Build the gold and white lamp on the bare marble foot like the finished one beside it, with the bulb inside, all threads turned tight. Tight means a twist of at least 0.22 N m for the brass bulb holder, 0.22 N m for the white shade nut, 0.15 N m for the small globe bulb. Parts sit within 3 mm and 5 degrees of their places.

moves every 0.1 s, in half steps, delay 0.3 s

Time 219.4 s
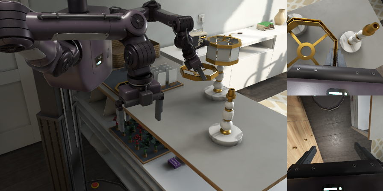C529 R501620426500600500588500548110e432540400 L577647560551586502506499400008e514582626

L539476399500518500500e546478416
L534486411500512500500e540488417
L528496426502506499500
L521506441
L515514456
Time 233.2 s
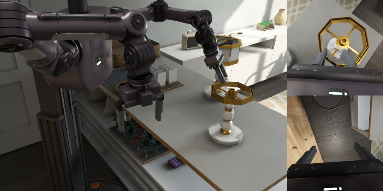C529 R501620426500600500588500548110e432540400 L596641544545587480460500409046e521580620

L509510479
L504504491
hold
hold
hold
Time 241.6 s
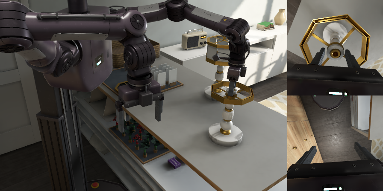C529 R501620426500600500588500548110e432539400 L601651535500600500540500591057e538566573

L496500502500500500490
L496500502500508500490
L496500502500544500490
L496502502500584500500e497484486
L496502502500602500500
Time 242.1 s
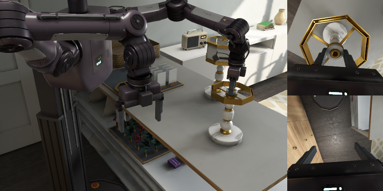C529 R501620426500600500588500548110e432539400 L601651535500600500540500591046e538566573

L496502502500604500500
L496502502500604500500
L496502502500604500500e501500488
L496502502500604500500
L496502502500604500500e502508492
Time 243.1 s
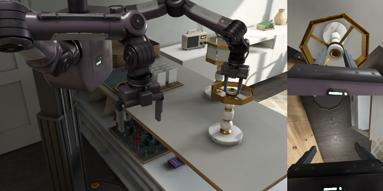C529 R501620426500600500588500548110e432539400 L601651535500600500583500445046e537561571

L496502502500604500500
L496502502500604500500e501504490
L496502502500604500500e503512494
L496502502500604500500e502508495
L496502502500604500500e501506493
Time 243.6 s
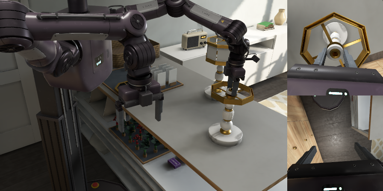C529 R501620426500600500588500548110e432539400 L601652535500600500499500400046e537561571

L496502502500604500500e501504493
L496502502500606500500e502508492
L496502502500606500500e502508495
L496502502500604500500e502508492
L496502502500604500500
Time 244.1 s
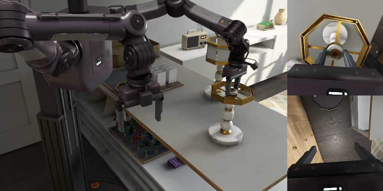C529 R501620426500600500588500548110e432539400 L601652535500600500415500447046e537561572

L496502502500596500500e499496489
L496502502500560500500
hold
L496502502500504500500
hold
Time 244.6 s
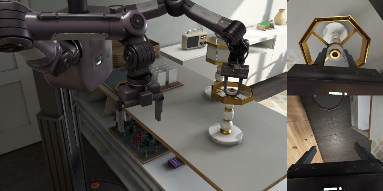C529 R501620426500600500588500548110e432539400 L601652535500600500409500541046e537560571

hold
L496498502500500500500
hold
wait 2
L498498501500500500510
hold
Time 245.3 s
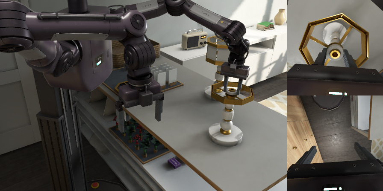C529 R501620426500600500588500548110e432539400 L601652535500600500413500550046e537560571

hold
hold
hold
hold
L495500503500496500500
L495500503500460500500
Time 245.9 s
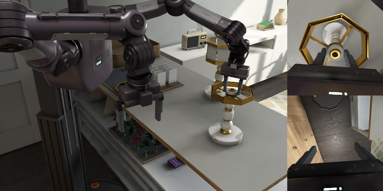C529 R501620426500600500588500548110e432539400 L601652535500600500413500550056e537560571

L496502505500418500500
L497502504500398500500
L496500502500392500500
L496498502500392500500
L496498502500392500500
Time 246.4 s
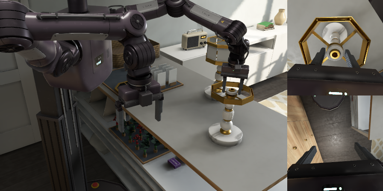C529 R501620426500600500588500548110e432539400 L601652535500600500402500521056e537562572

L496500502500392500500e502510495
L496498502499392498500e501498493
L496498502500392500500
L496498502500392500500e501506490
L496498502500392500500e501498488
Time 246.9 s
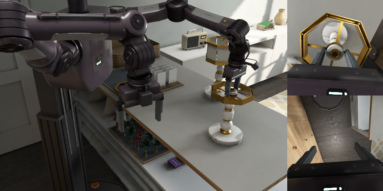C529 R501620426500600500588500548110e432539400 L601652535500600500433500426056e538567573

L498498501500394500500e501502488
L496498502500392500500e501504490
L496498502500392500500e501504490
L496498502500392500500e500500491
L496498502500392500500
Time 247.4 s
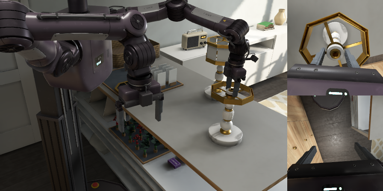C529 R501621426500600500588500548110e432539400 L601652535500600500529500404056e538566573

L496498502500392500500e501504490
L496500502500392500500e501498488
L496498502500392500500
L496498502500392500500e501506490
L497500504500392500500e501498488
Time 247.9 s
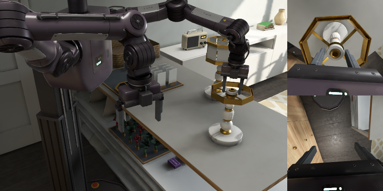C529 R501620426500600500588500548110e432539400 L601652535500600500597500477056e538566574

L496498502500396500500
L496498500500430500500e501506490
L496500502500472500500
L496498502
L496498502500500500460
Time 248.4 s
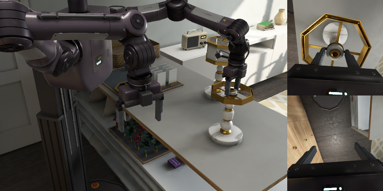C529 R501620426500600500588500548110e432539400 L601652535500600500571500571056e538567574

L496498502500500500460
L496498502500500500460
hold
L496498502500502500490
L496498502500502500490
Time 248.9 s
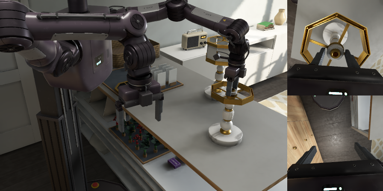C529 R501620426500600500588500548110e432539400 L601652535500600500561500579055e538566573

L496498502500502500490
L496498502500536500500
L496500502500578500500
L496500502500598500500
L496500502500604500500e496482484
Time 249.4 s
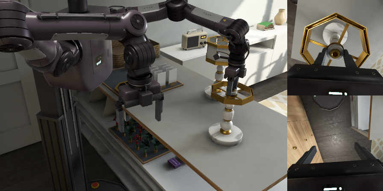C529 R501620426500600500588500548110e432539400 L601652535500600500562500579046e538566573

L496500502500606500500
L496500502500604500500
L496500502500602500500e501504490
L496500502500604500500
L496500502500604500500e502508492
